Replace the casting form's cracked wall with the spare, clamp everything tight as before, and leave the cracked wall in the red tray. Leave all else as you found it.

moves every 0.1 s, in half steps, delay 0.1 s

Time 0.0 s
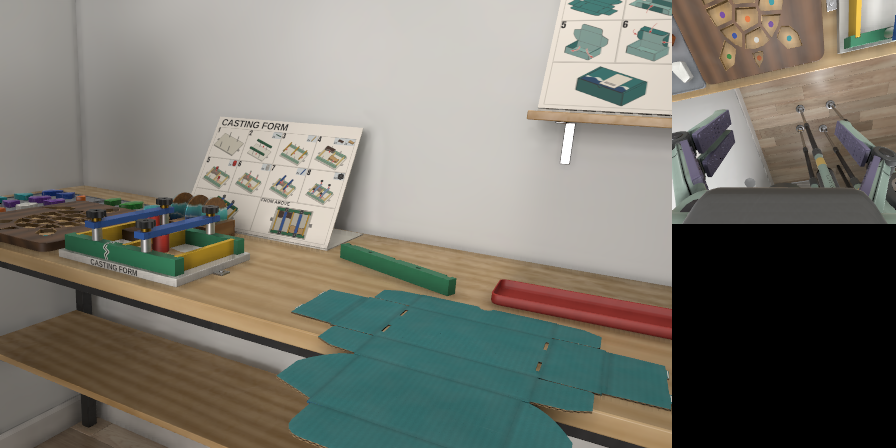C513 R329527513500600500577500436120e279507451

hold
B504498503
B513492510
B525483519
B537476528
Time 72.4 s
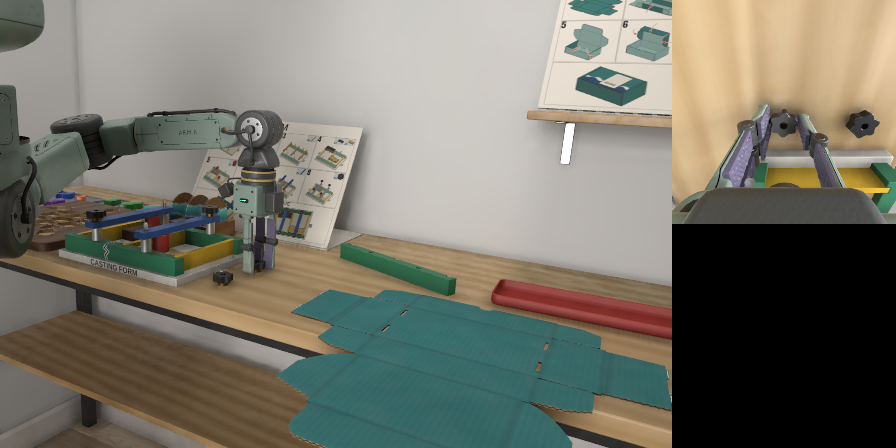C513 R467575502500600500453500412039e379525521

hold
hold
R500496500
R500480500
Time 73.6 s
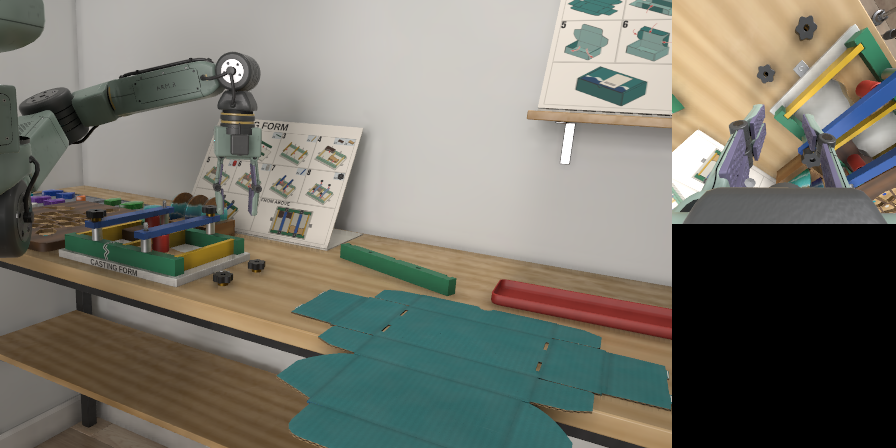C513 R452548515500600500400500491048e366514516

R432486562501604502500e442496484
R445512550501604502500e450504488
R466530531500600500500e463504491
R484540515500590500500e476508495
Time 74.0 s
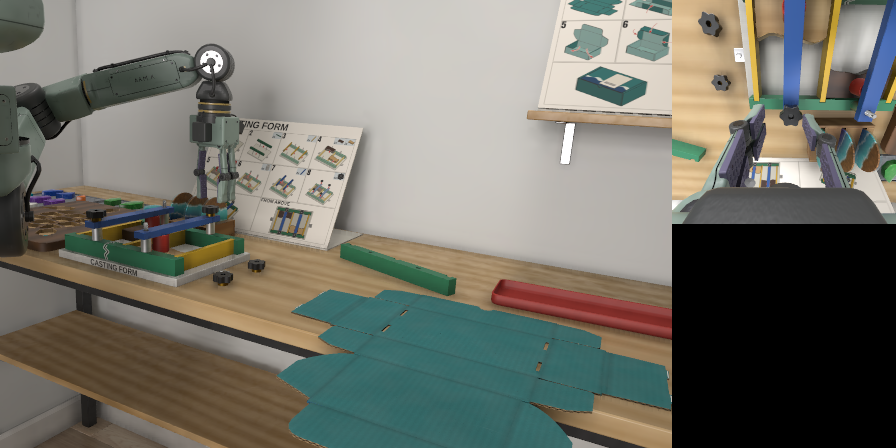C513 R441549526500600499421500561048e355514513

R494540505501574502500e490520503
R500526500501544502500e498520507
R502510499500516500500e500508503
hold
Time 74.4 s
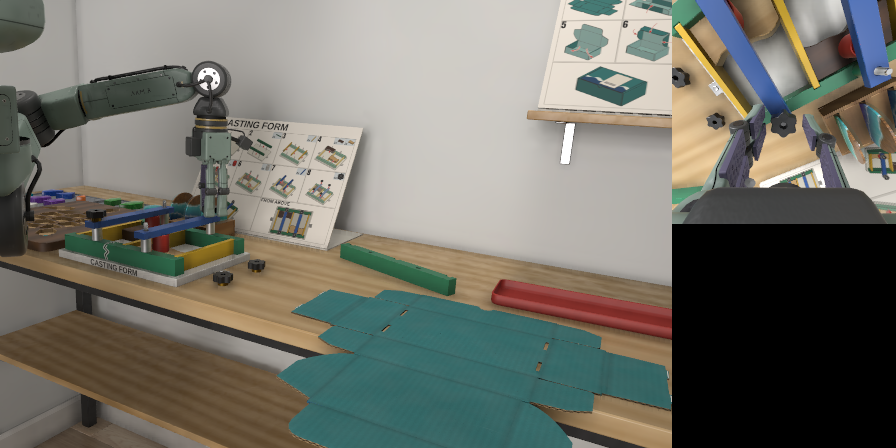C513 R440554526500600500447500585048e354517513

hold
R500498500500500500460
R500500500500500500460
R500500500500500500460
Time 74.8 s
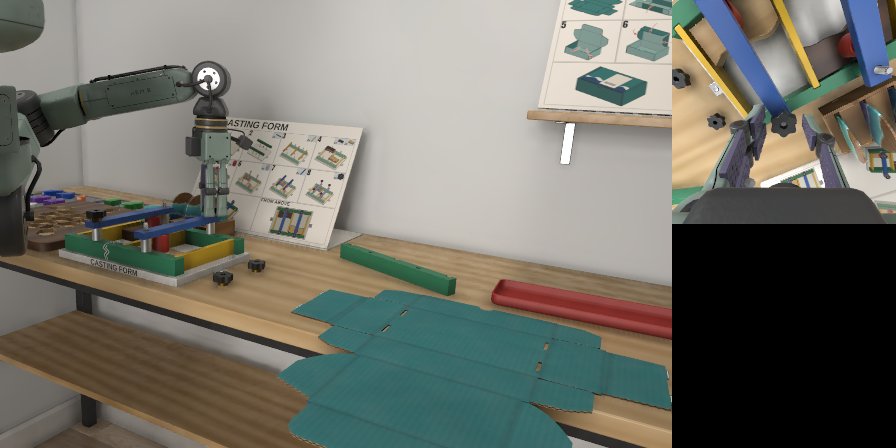C513 R440554526500600500447500585045e354517513

R500500500500500500460
R500500500500500500466
hold
hold
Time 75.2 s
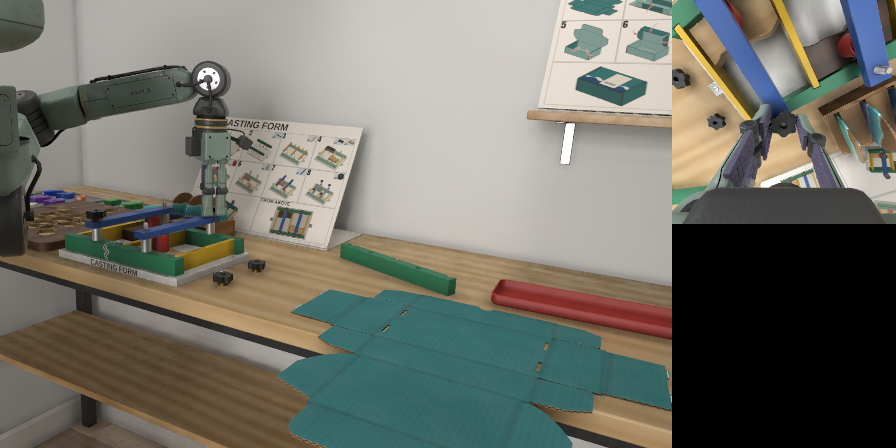C513 R440554526500600500447500585031e354517513

hold
R500500500500498500500
R500500500500488500500
R500500500500470500500
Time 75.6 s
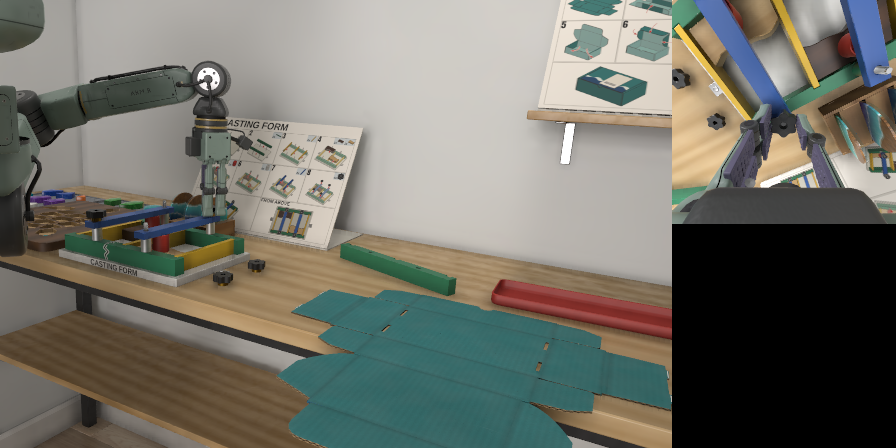C513 R440554526500600500446500584031e354517513

R500500500500436500500e496478491
R500500500500404500500e492464483
R500500500500388500500e493458480
R500498500500384500500
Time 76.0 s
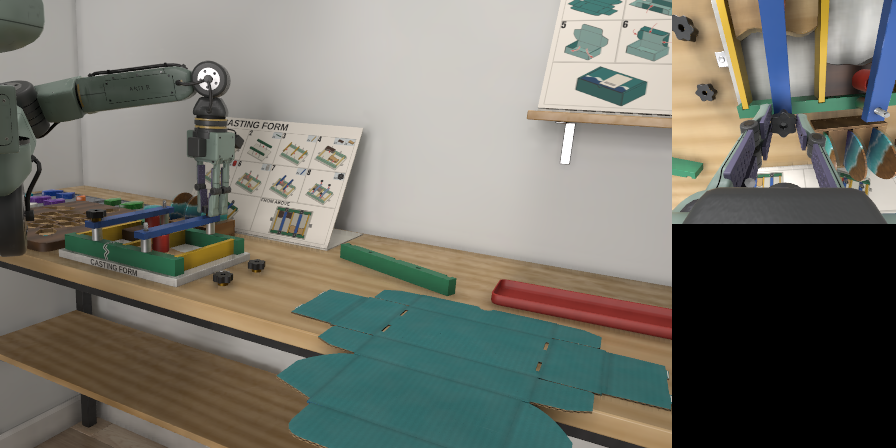C513 R440554526500600500406500535031e353510510

R500498500500386500500e498482491
R500498500500384500500e500494497
R500498500500386500500e500500500
R500498500500384500500e502496499
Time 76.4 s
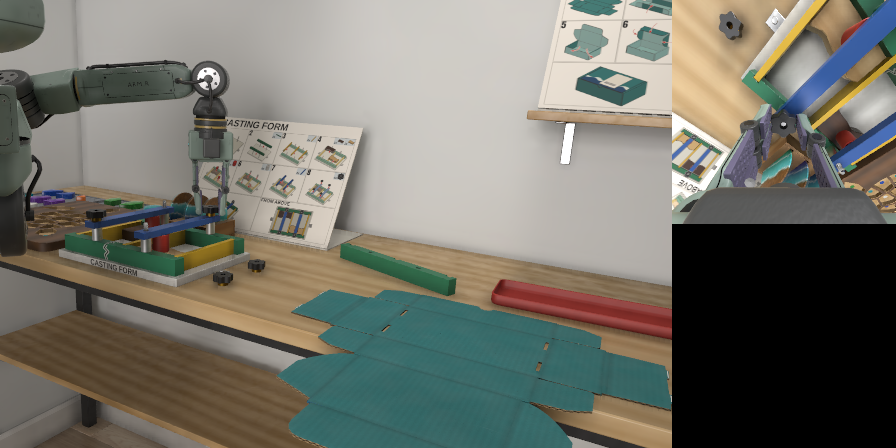C513 R440554526500600500407500463031e352508509

R500498500500386500500e502498499
R500498500500384500500e501502502
R498498501498384501500e503498500
R498498501498386501500e503498500
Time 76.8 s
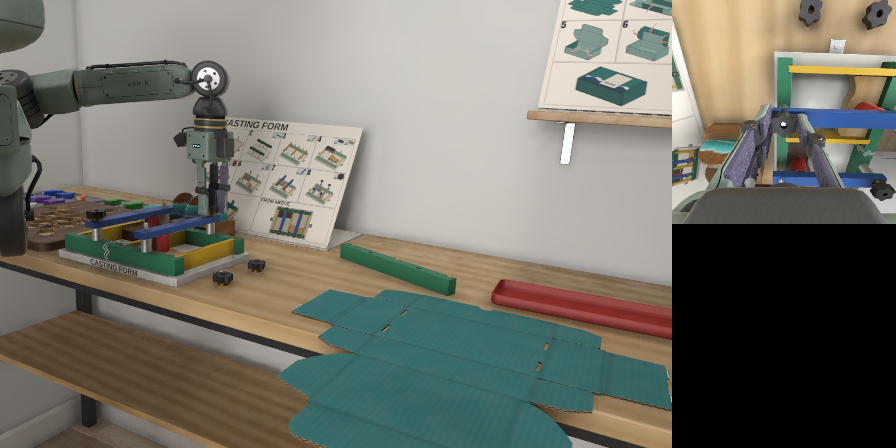C513 R440554526500600500476500403031e352508509

R498498501498386501500e500494497
R498498501498386501500e501504502
R498496501498384501500e501502502
R498496501498386501500e502504503
